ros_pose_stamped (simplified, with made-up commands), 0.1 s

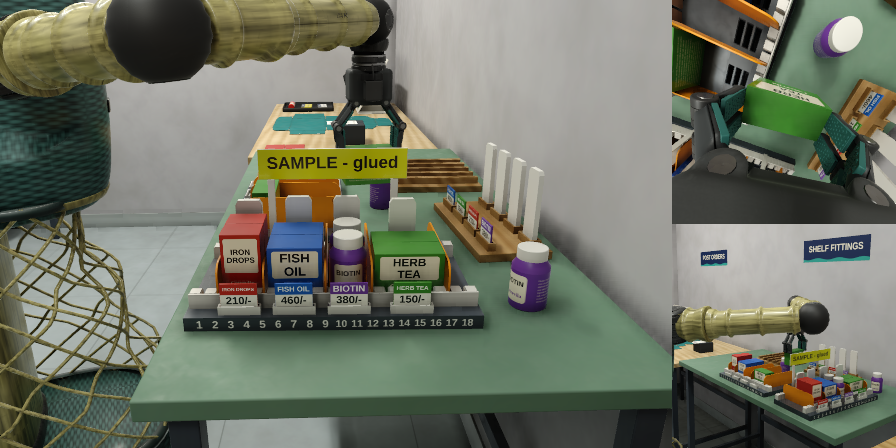R 664 -412 162, 1 0 -100, 98 -21 0, 96. Base. Camera 222 -1395 384, 33 88 -33, 93 -36 -1
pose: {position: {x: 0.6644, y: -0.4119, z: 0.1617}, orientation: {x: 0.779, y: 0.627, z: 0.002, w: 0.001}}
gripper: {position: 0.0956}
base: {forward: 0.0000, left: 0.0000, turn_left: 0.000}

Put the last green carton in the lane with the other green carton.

pose: {position: {x: 0.6360, y: -0.4047, z: 0.1782}, orientation: {x: 0.660, y: 0.751, z: 0.001, w: -0.001}}
gripper: {position: 0.0927}
